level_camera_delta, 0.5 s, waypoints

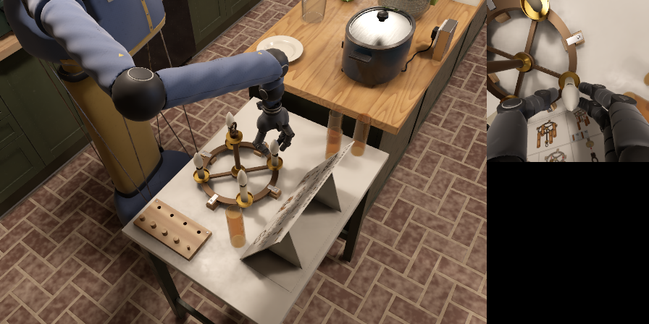R 30 1125 1006, 1 100 0, 88 0 47, 34, tips 0 -29 177, 15 28 179, -15 27 178. Base. Camera 1255, -5 77 64, 100 7 0

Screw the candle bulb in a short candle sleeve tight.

R504500500499388500501t500500500i500500500m500501500 B500501500
